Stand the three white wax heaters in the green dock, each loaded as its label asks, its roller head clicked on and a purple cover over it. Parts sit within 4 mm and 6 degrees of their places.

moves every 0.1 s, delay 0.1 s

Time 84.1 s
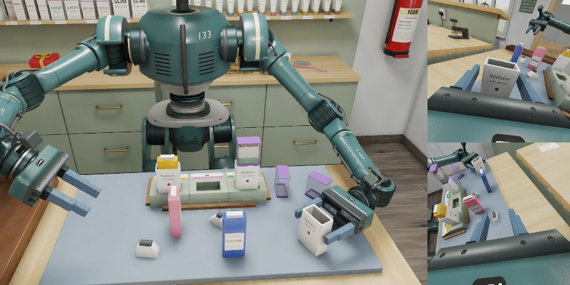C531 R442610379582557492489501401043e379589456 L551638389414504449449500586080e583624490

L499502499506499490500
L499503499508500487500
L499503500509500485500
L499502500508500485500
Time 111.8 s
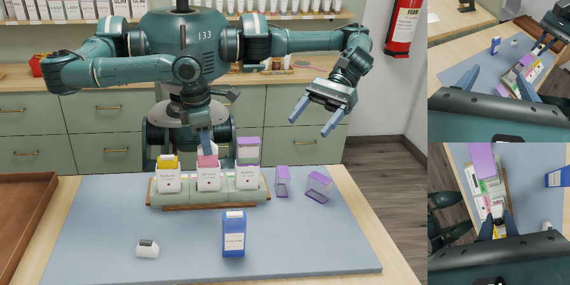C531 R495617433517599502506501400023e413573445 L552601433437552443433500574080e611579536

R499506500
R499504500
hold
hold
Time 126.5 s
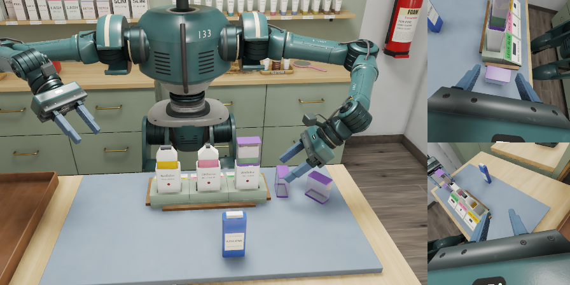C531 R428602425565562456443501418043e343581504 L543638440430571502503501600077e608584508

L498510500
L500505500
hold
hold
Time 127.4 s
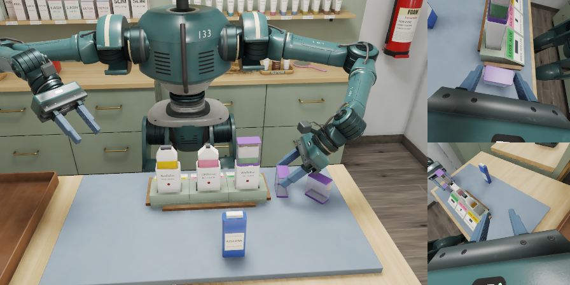C531 R428602425565562456443501418043e343581504 L542642440430572502503501600063e607585507

hold
hold
L500498500
L499488499500497499500
L497476498500494498500
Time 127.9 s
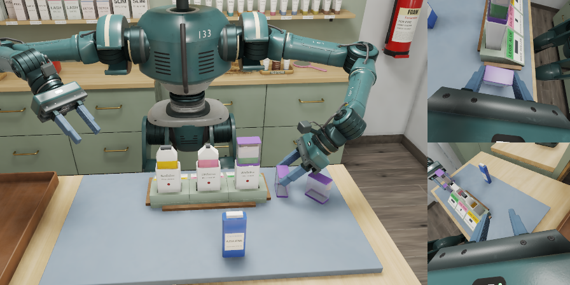C531 R428602425565562456443501418043e343581504 L542642440430572502503501600056e607585507

L494464497500490496500
L491456497501486495500
Re499500500 L491453496501483494500e502485507
L492456497501482494500e500486504
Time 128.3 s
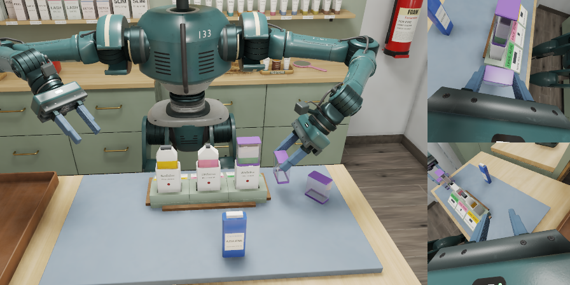C531 R428602425565562456443501418043e343581504 L539627439435575492488500599056e609581511

L492457497502482495500e499487500
L492458497502482496500
L493459496502482496500
L493460497502482497500
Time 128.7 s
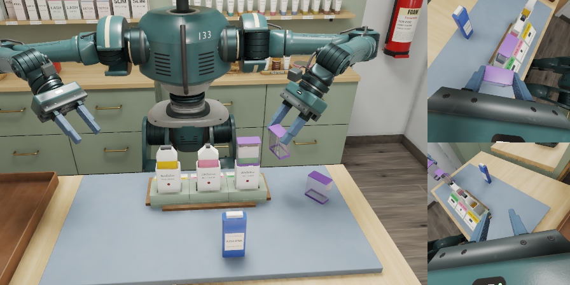C531 R428602425565562456443501418043e343582504 L536608438446581477462500593056e609575511

L493460497502482498500
L493461498502482498500
L492461498501482499500
L490462497501482500500
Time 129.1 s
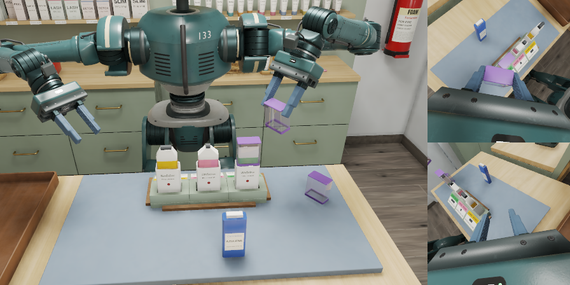C531 R428602425565562455443501418043e343582504 L533590437457584466439500579056e607569506

L487463497500482500500e488475483
L483465496499481500500e486472483
L476470496499481501500e483472481
L469479496498482502500
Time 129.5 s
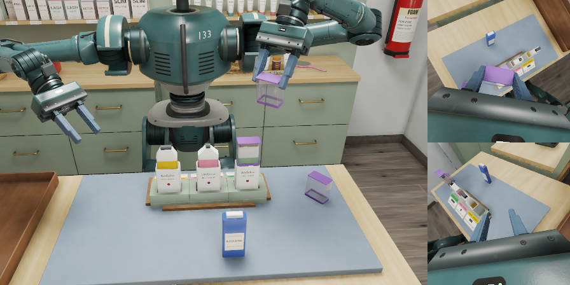C531 R428602425565562455443501418043e343581504 L527574436468584456419500559056e602558499

L465493496497482502500
L464506495496482502500
L466518495495482502500
L469527496495482502500
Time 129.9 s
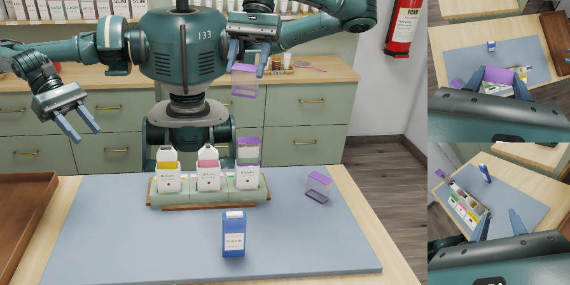C531 R428602425565562455443501418043e343582504 L513570434480581445406500535056e591548488

L474534497494482502500e471488478
L477537497494483501500e469491476
L480536497494485501500e467495475
L483534498495487501500e468498477
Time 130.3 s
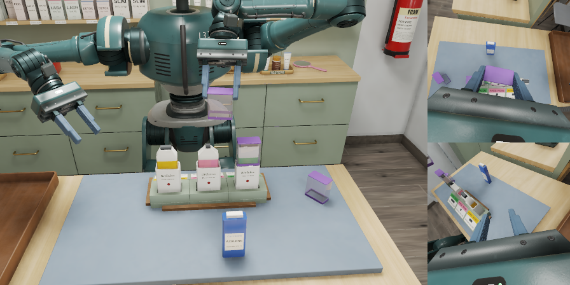C531 R428602425565562456443501418043e343582504 L501584432495576435400500508056e578543478

L488526499497492501500
L494517499499496501500
L498509500500498500500
hold
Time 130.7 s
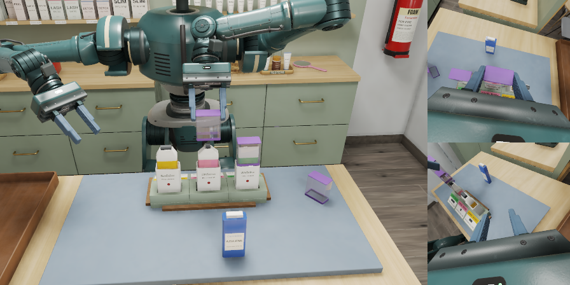C531 R428602425565562456443501418043e343582504 L495596431503573431400499495056e568543470

L500500500500500500500
L500500500
hold
L500504501499500500500
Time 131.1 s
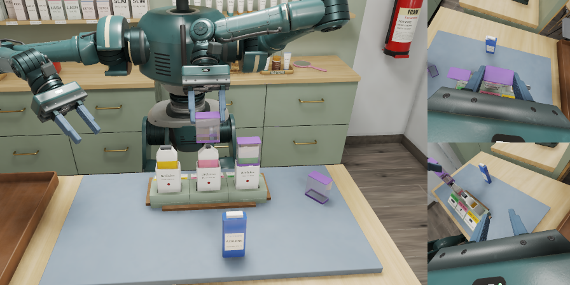C531 R428602425565562456443501418043e343582504 L495597431503573431400499494056e567543469

L500507501
L500510501
L500511500
L500511500
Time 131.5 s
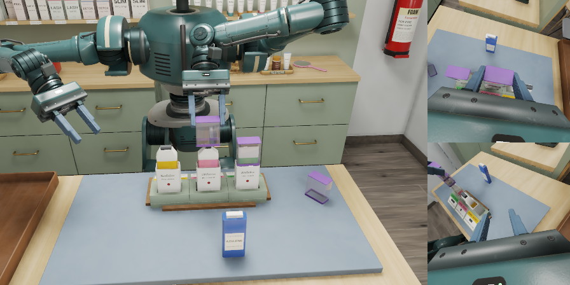C531 R428602425565562456443501418043e343582504 L495600432503572431400499494056e567544468

L500512500
L500512500
L500511500
L499512500
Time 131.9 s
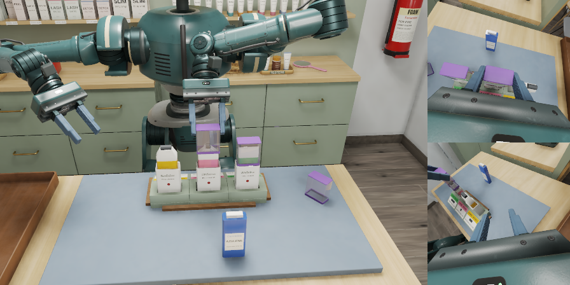C531 R428602425565562456443501418043e343582504 L495606432503572431400499494056e566547467

L500514500
L500513500
L500513501e496503497
L500512500
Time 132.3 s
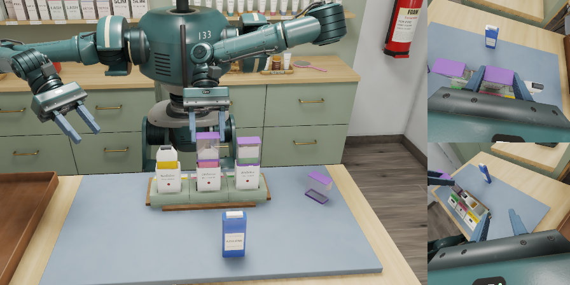C531 R428602425565562456443501418043e343582504 L495611432503572431400499494056e565550465

L500509499
L500506500
L500503500
L500502500
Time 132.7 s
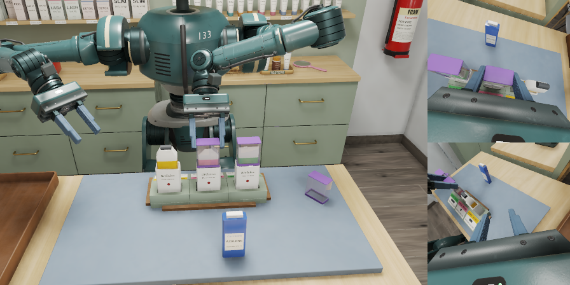C531 R428602425565562456443501418043e343582504 L495615432503572431400499494056e564551464

hold
R500500500
hold
L500501500500500500521
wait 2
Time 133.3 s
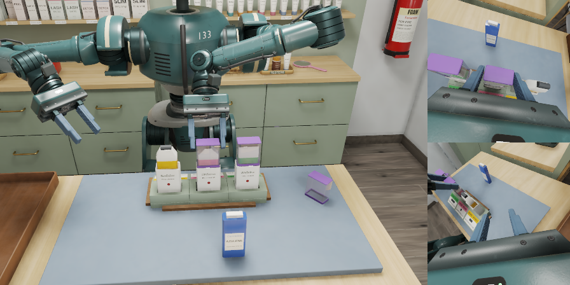C531 R428602425565562456443501418043e343582504 L495615432504572431400499494066e564552463

hold
L500498500
L501488500
L503476499499501500500
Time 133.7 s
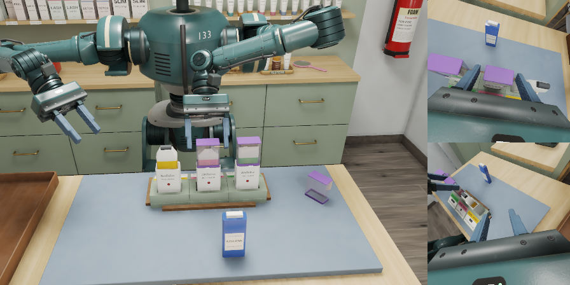C531 R428602425565562456443501418043e343582504 L495615432503572431400499494077e564552463

L516471496499505500500
L530472492499510500500
L541482487498512500500e558508541
L546493484498513500500e558519546
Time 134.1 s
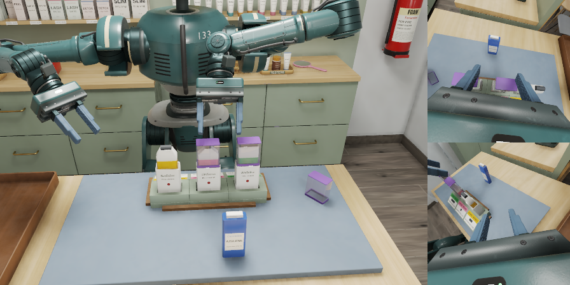C531 R428602425565562456443501418043e343582504 L504603429496571429400499505077e577549472

L549499488498515500500e556527554
L550501495498515500500
L550501504497516500500
L549502511498516500500
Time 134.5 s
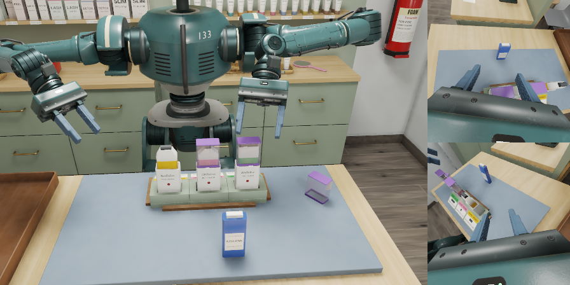C531 R428602425565562456443501418043e343582504 L525602425480568429404499527077e601560496

L548508515498516501500
L545516515497516501500
L542526512498516501500
L538534509498516501500
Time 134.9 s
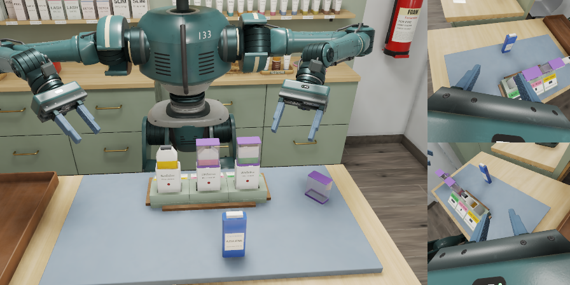C531 R428602425565562456443501418043e343582504 L546606431462564434413499549077e611577525

L533539505498516500500
L530542503498515500500
L527540502498513501500
L523535502498510501500
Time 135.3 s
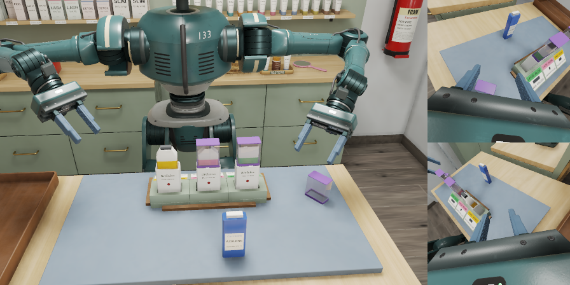C531 R428602425565562456443501418043e343582504 L561624433447562442426499567077e610583537

L515525502499507500500
L510518501
L504509500500502500500
L501502500
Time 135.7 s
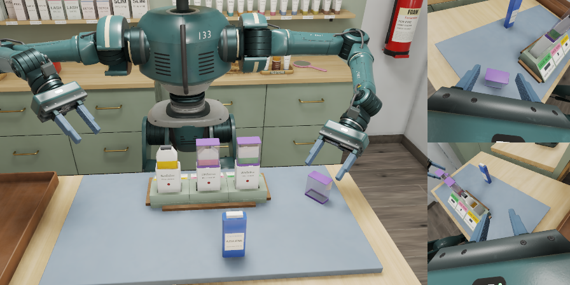C531 R428602425565562456443501418043e343582504 L567634433442561446431500573077e610583536

hold
hold
L495507497500500499500
L491514493500501499500
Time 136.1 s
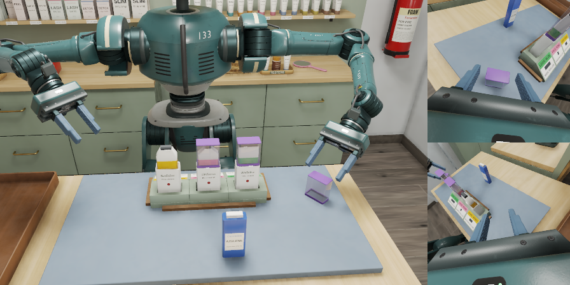C531 R428602425565562456443501418043e343582504 L567634433441560446432500573077e611583535

L491520493
L494523494
L496520497
L499514499
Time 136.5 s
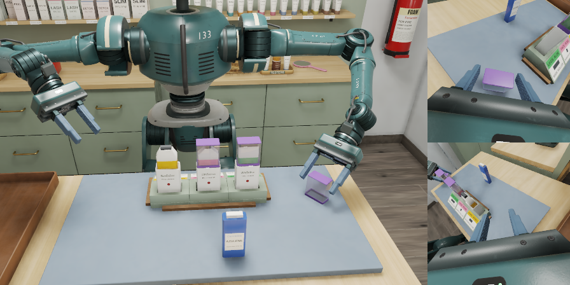C531 R428602425565562456443501418043e343582504 L563643430441561447433500574077e611581528

L500508500
hold
hold
hold
L500500500500500500478
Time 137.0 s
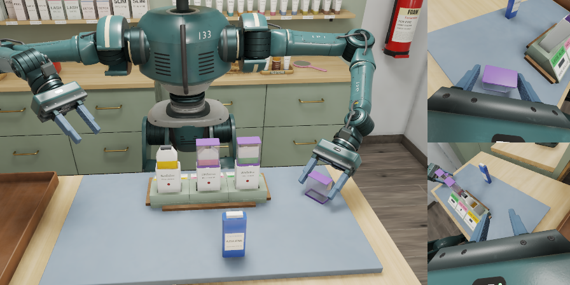C531 R428602425565562456443501418043e343582504 L563646430441561447433500574077e611581526

hold
hold
hold
hold
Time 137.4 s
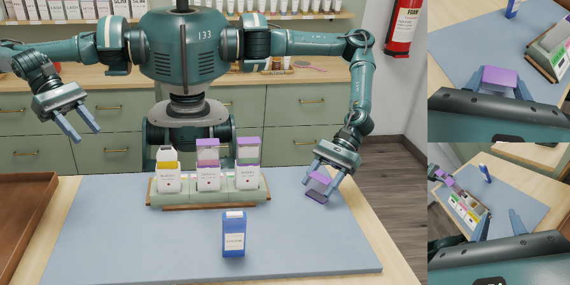C531 R428602425565562456443501418043e343582504 L563646430441561447433500574056e611581526

L500500500500500500497
hold
L500500500500500500496
L500493500500500500508
L500482500
L500470500
L500458500
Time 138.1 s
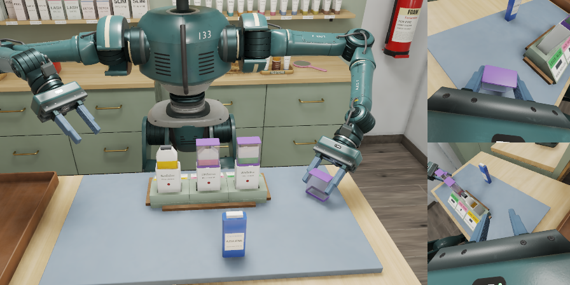C531 R428602425565562456443501418043e343582504 L563643430441561447433500574056e611581528

L499452500
L499450499
L497449499500499501500
L494449499500495501500
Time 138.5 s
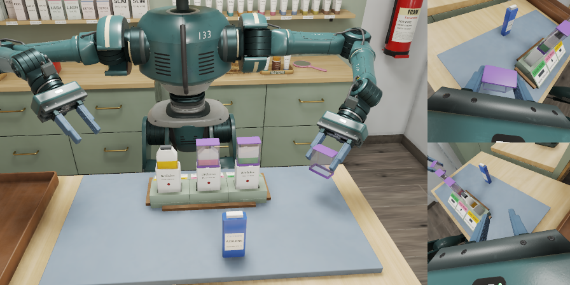C531 R428602425565562456443501418043e343582504 L563622430442561447433500574056e611581533

L485453498500492500500
L475460498500490500500
L464469497500489500500
L457480497500488500500
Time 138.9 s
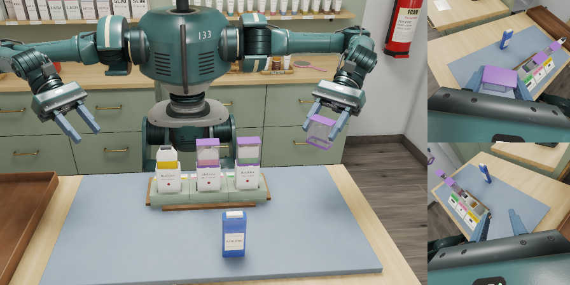C531 R428602425565562456443501418043e343582504 L557602430447561441425500567056e611580533

L453489498500487501500
L452496498500487501500
L451499498500487501500
L451500497500486501500e486474447
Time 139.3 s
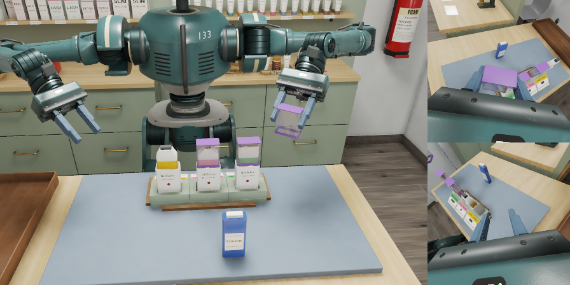C531 R428602425565562455443501418043e343582504 L537597429459561432414500552056e610575520

L452499497500485500500
L451498498500485500500
L451499499500486501500
L451500499500487501500e446473439
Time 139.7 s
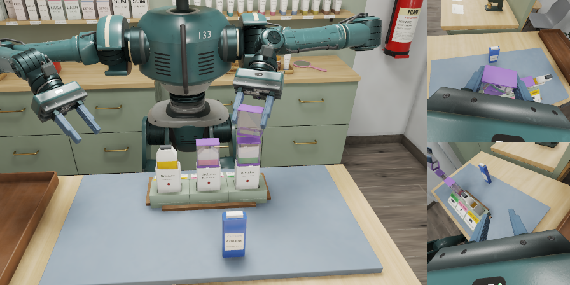C531 R428602425565562455443501418043e343581504 L515596428475562426405500533056e600562493

L450500499500487501500e437473445
L450499499500487500500e432479452
L450500500500488500500e430484461
L451501501500489501500e431487472
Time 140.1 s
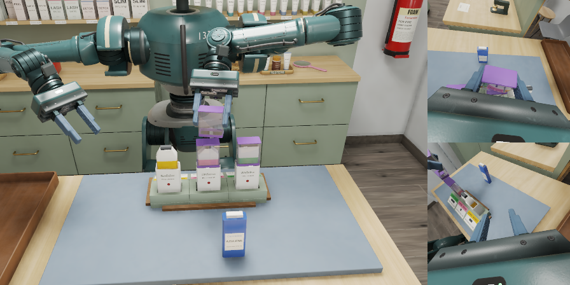C531 R428602425565562456443501418043e343582504 L493596428490562422401500513056e574552469

L453501501500491501500
L459502501500493500500
L471507500500495500500
L486512500
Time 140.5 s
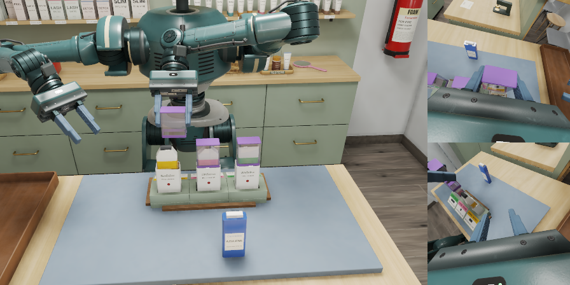C531 R428602425565562456443501418043e343582504 L473597428501562422400499498056e546548459

L496511500
L500505500
hold
hold
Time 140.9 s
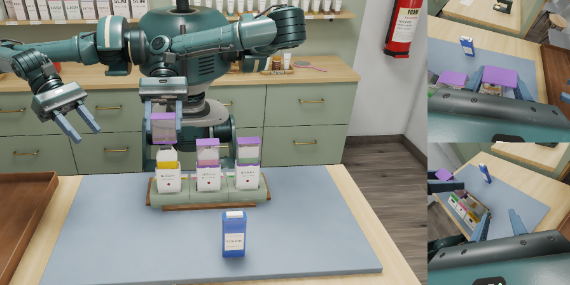C531 R428602425565562456443501418043e343582504 L470601428502562422400499496056e541550457

L501504500499500500500
L501508499498499499500
L500510499
L499511500500500500500
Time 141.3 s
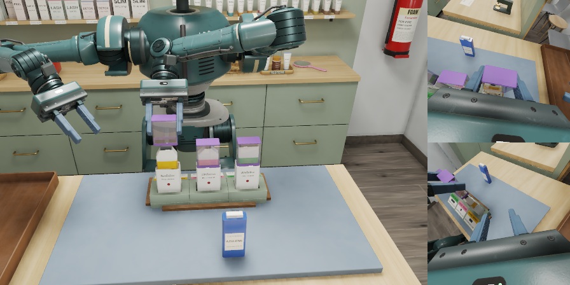C531 R428602425565562456443501418043e343582504 L470603427503561421400500496056e540551457

L500512500
L501512500
L500512501
L500512501
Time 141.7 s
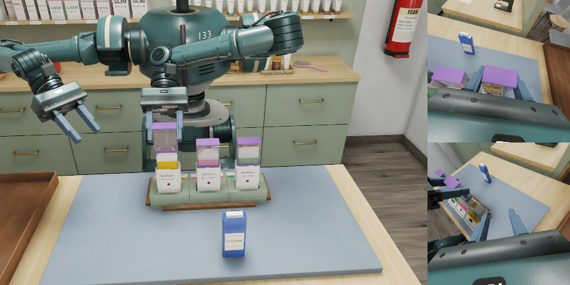C531 R428602425565562456443501418043e343582504 L470608427503561421400500496056e539554456

L500512500
L500512500
L500513500e496503499
L500514500
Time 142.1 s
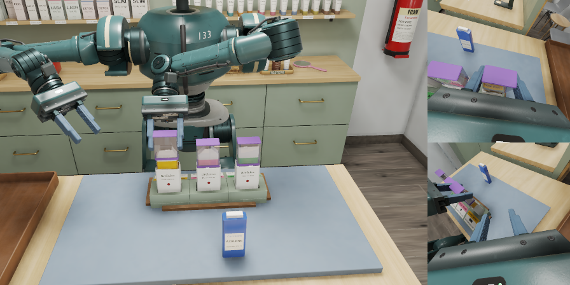C531 R428602425565562456443501418043e343582504 L470613428503561421400500495056e538557455

L500511500
L500509500
L500507500
L500505500
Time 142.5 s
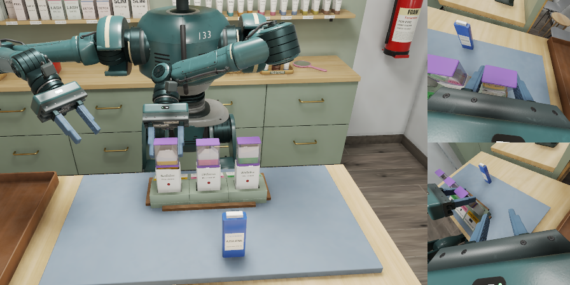C531 R428602425565562456443501418043e343582504 L470618428503561421400500495056e537559454

hold
hold
L500501500500500500520
hold
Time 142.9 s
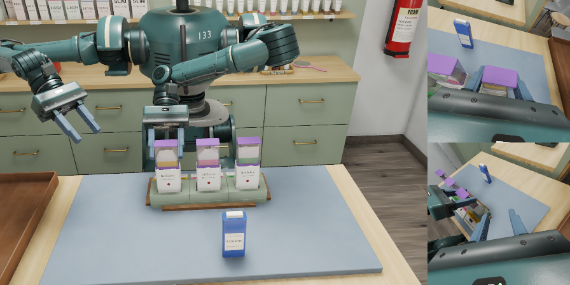C531 R428602425565562455443501418043e343582504 L470619428503561421400499495056e537559454

hold
L500500500
hold
hold
L500494500
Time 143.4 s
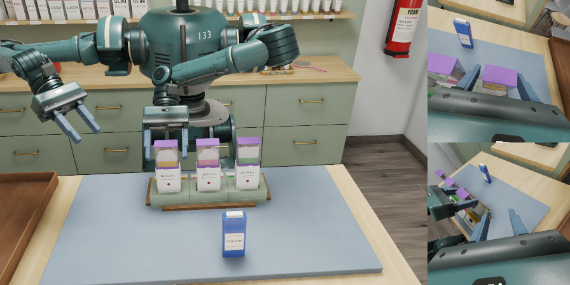C531 R428602425565562456443501418043e343582504 L470620428503561421400499495076e536559454

L500483500
L503471502502500500500
L507463506504500500500
L516465513506500500500
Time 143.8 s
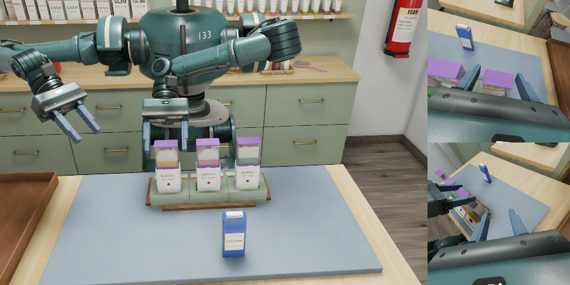C531 R428602425565562456443501418043e343582504 L470612428503562421400500496076e539556455

L528476521508500501500
L534488525509500501500e537490512
L533499524508499500500
L526505519506499500500
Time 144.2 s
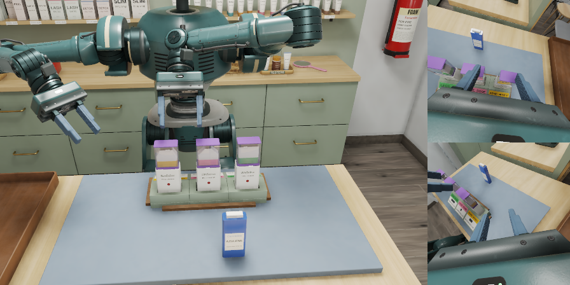C531 R428602425565562456443501418043e343582504 L481601436502570429400499496076e552550460

L516510512504500500500
L508509506
L503504502501500500500
hold
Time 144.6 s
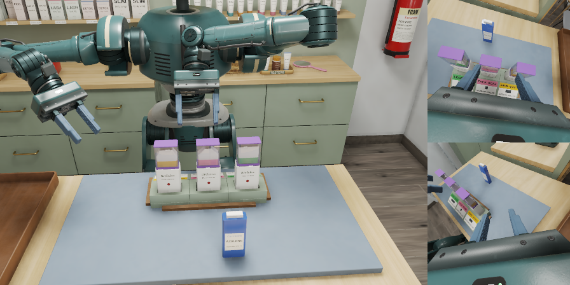C531 R428602425565562456443501418043e343582504 L489604442502574433400499496076e560551462

L500500500
hold
hold
hold
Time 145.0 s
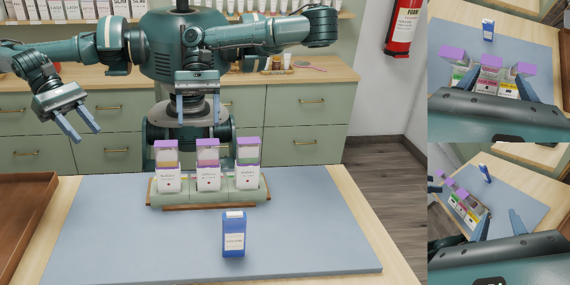C531 R428602425565562456443501418043e343582504 L489604442502574433400499496076e560551462

hold
hold
hold
hold
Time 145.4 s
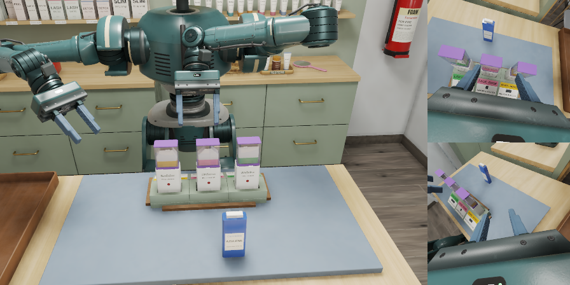C531 R428602425565562456443501418043e343582504 L489604442502574433400499496076e560551462

done
